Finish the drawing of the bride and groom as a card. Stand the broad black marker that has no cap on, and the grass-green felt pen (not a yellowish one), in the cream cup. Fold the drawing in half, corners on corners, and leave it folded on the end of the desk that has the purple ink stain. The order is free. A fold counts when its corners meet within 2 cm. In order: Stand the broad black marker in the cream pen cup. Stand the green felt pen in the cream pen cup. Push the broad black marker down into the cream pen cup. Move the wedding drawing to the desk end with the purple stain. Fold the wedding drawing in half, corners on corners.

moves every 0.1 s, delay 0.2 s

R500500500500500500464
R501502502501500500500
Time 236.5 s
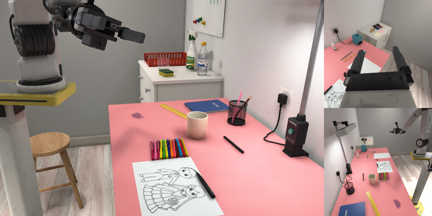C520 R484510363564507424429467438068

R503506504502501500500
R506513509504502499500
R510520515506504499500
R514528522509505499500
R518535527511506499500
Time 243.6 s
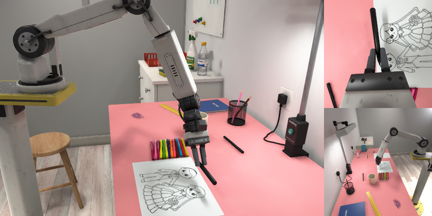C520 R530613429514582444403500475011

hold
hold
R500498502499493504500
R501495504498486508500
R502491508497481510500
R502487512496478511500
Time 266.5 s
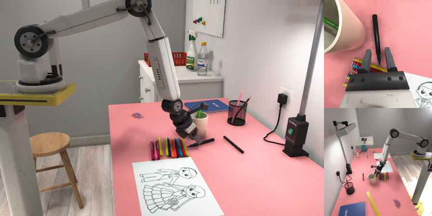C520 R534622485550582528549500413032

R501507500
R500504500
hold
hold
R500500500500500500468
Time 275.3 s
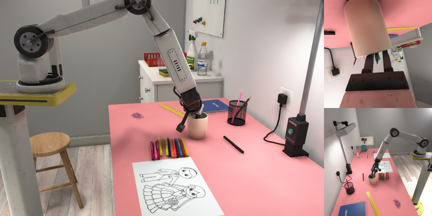C520 R535602507522564574410483541020

R502466487498502502540
R498468474495505507540
R492480461491508511540
R486496452488511513522
R483508448486513514500
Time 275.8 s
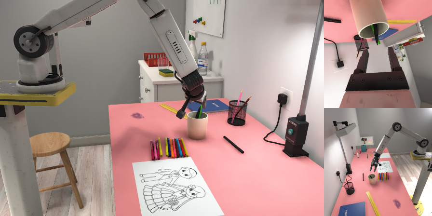C520 R534588497521571568415478548064

R482512447486514514500
R483512450487513513500
R485512456488512511500
R488511463489510509500
R490509471491508507500
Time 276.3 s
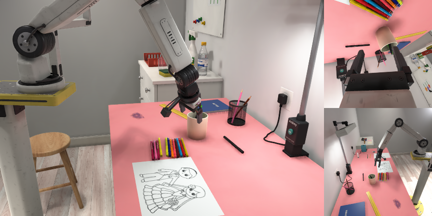C520 R525593471515588545435474572068

R490508473493507506500
R490509469492509505500
R487511463490511506500
R485514456488512507500
R483516451488513507500
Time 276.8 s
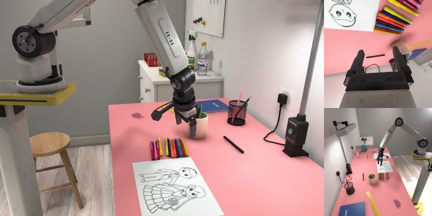C520 R519598454510595529451480585068

R483517450488514506500
R484518453488513506500
R486519459490511505500
R489520469492509503500
R492521479494507502500
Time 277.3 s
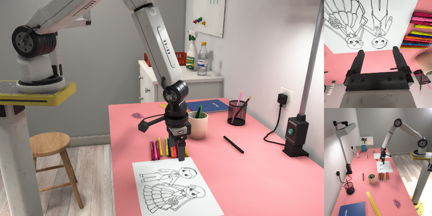C520 R510607430502600507474494596068

R496520487496504502500
R498518493498502501500
R499514497499501500500
R499509500
R500505500
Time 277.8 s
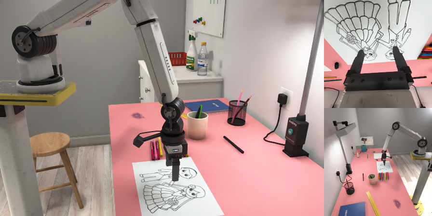C520 R507616423500600501481499598068

R500503500
R500502500
hold
hold
hold
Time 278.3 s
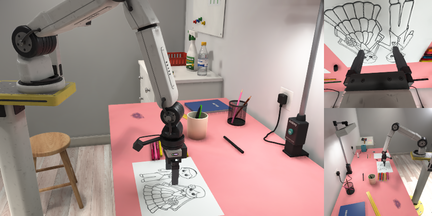C520 R507619423500600501481499598068

R500504500
R500508500499500501500
R500511500
R501511500
R500511500500501500500
R501510500
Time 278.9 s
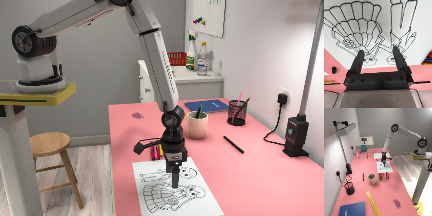C520 R507623423499600500481500598068

R500509500
R500507500
R500504500
hold
hold
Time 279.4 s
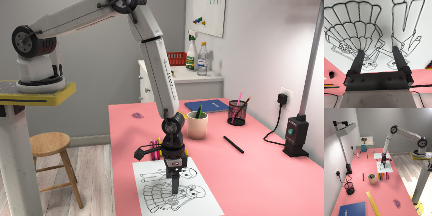C520 R507626423500600500482500598068

R499502500500500500490
R499502500500500500490
R499502500500500500490
R499502500500500500490
R499502500500500500490
R499502500500500500490
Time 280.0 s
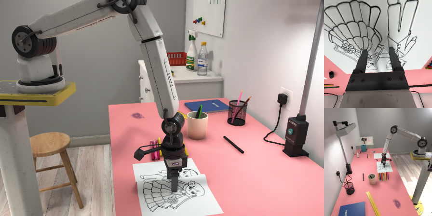C520 R507626423500600500481500598048

R499502500500500500505
hold
hold
hold
hold
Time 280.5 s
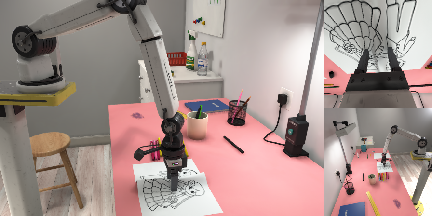C520 R507626423500600500481500598044

hold
R499500501500500501497
R499498501500500501508
R500497500500500500497
R500496500
R500495500
R500494500500500500497
R500495500
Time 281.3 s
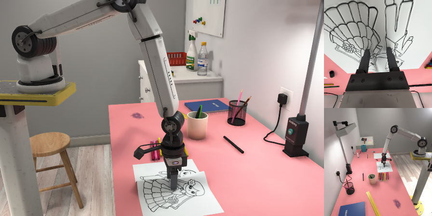C520 R507625423500600500481500598038

R500496500500500500497
R500497500
R500498500500500500497
R500498500
R500498500500500500497
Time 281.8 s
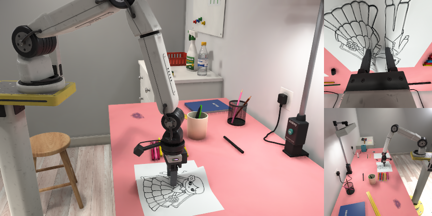C520 R507623423500600500481500598030

R500498500
R500497500500500500497
R500494500
R500489500500500500497
R500478500
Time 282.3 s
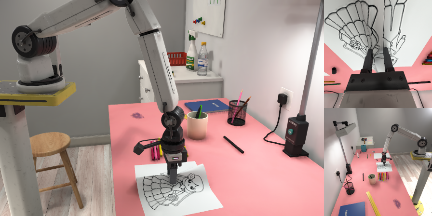C520 R507621423500600500481500598024

R500468500500500500497
R500461500
R500458500500500500497
R500456500
R500457500500500500497
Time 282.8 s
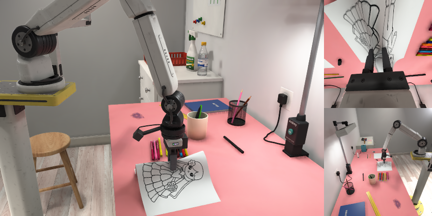C520 R507606423500600500481500598015

R500460500
R500464500500500501497
R500474500
R500484500500500500497
R500493500
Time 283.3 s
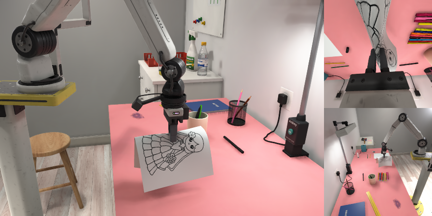C520 R507587423500600500481500598008

hold
R500500500
hold
hold
hold
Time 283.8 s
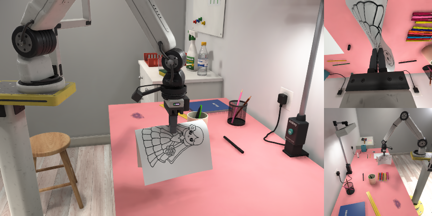C520 R507582423500600500481500598002

hold
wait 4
R498500503501500500500
R495500507503501500500
R491499514506501501500
R487499521509501501500
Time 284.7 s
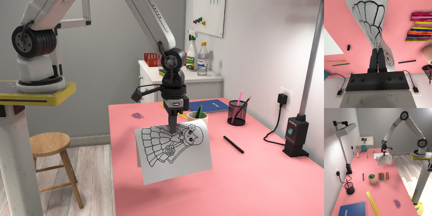C520 R506582424500600502482498598002

R482499530513502502500
R479498537515503502500
R476498543517503502500
R474498546518503502500
R475498548518503502500
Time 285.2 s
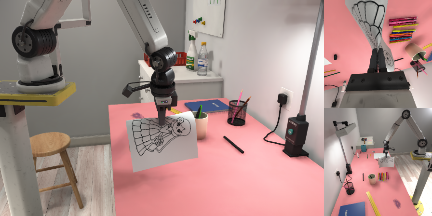C520 R497582441498597525486475596002

R476498549518503502500
R477499549517503502500
R478499549516503502500
R481500547514503502500
R484500544513502502500
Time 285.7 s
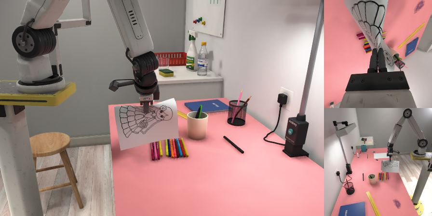C520 R485581467497585553492447584002

R488500538510502501500
R490500532508501501500
R491501531507501501500
R491502535507501501500
R491502542508501501500
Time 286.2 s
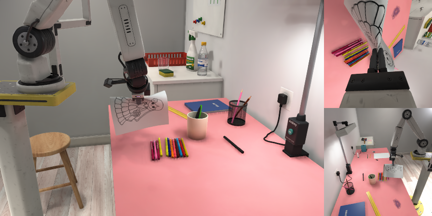C520 R479581487498574567496433574002

R491502547509502501500
R492503548508502501500
R494504548507501501500
R496504548506501500500
R498505547506501500500
